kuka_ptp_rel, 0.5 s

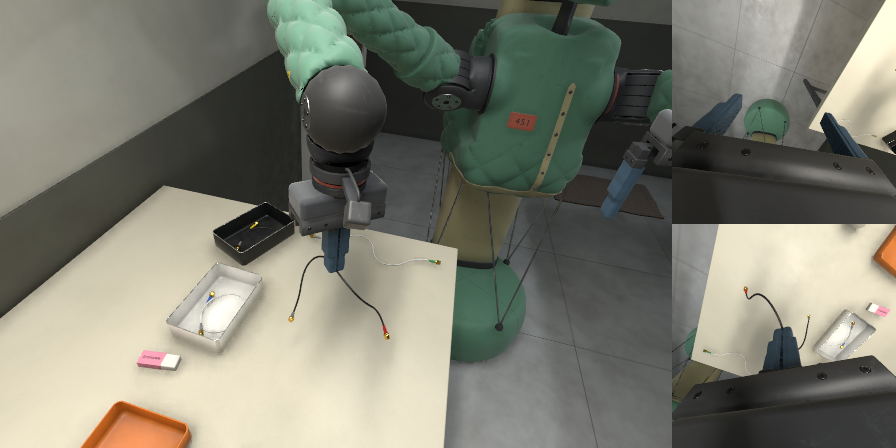R joints -38 134 32 94 122 -73 -8, 808 -434 992, 5 0 -100, 57 -82 3, 1. L joints 113 24 -91 94 -68 97 -108, 736 -36 1085, 0 0 -100, 0 -100 0, 110. Torso joints 473. Camera 1179 -382 1354, -77 -11 -62, -17 98 4

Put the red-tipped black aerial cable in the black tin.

R: PTP_REL {A1 13.81, A2 -5.93, A3 -11.19, A4 9.06, A5 -7.18, A6 3.70, A7 31.13}
R: GRIP(0.0)
L: PTP_REL {A1 -0.08, A2 -0.03, A3 -0.02, A4 -0.14, A5 -0.03, A6 -0.01, A7 -0.14}
